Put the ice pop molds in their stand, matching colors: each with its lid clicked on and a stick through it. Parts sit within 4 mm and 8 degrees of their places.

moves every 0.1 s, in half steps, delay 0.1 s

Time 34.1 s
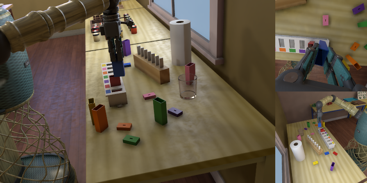C527 R465600529501600501498501400024e387554438

R481554490500478502500
R490544494500488500500
R496526501
R499512502
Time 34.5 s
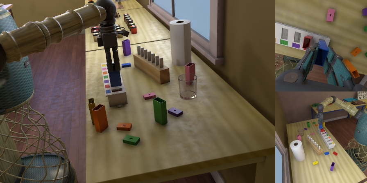C527 R461610527501600501515501401024e385559434

hold
hold
hold
R500506502
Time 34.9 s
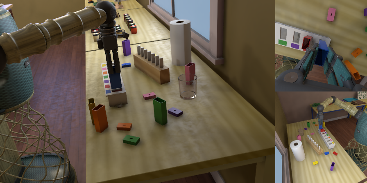C527 R461611527501600501515501401024e385559434

R500514502
R500518500
R500520500
R498530500
